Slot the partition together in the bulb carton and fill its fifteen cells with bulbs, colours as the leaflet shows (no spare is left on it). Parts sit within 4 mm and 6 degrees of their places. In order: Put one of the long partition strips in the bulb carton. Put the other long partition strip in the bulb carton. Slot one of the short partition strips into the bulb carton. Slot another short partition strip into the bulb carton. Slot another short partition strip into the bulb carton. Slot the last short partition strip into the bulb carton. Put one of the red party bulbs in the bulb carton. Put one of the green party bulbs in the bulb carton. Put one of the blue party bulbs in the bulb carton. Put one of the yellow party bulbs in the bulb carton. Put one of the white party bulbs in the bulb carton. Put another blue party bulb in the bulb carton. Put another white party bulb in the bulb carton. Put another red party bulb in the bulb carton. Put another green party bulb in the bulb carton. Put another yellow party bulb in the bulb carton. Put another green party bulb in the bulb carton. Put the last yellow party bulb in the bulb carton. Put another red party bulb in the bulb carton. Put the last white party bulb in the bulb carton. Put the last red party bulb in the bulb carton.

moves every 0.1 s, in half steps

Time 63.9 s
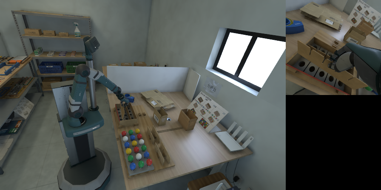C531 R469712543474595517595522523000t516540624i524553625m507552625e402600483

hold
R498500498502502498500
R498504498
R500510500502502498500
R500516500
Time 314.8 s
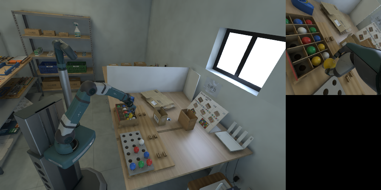C531 R490711513487598488570518569025t516520624i515574625m507544564e425610441

R430500595500478500500
R430500595500478500500
R428500594502480501500
R429500592503480500500
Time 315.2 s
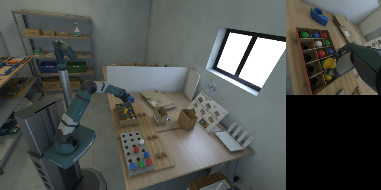C531 R475711532488598486559518579025t516520624i515574625m507544564e422614449

R429500592503480500500
R431502591500482500500
R435504586500484500500
R446516570500486500500
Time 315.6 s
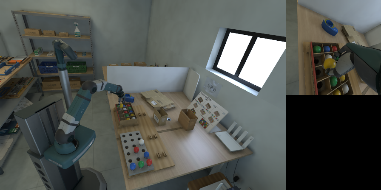C531 R462712550490598485548518586025t516520624i515574625m507544564e419619459

R461532548500490500500
R478538526
R492536509
R497522500503500500500
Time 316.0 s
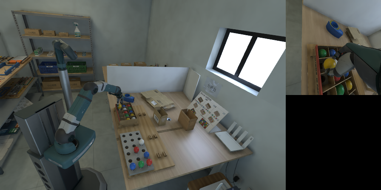C531 R459719555491598484545518588025t516520624i515574625m507544564e419624464

hold
hold
hold
R502512501
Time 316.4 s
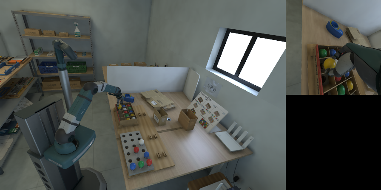C531 R458720555491598485545517588025t516520624i515574625m507544564e419624464

R500526503499502502500
R500538503
R500542503
R500534500
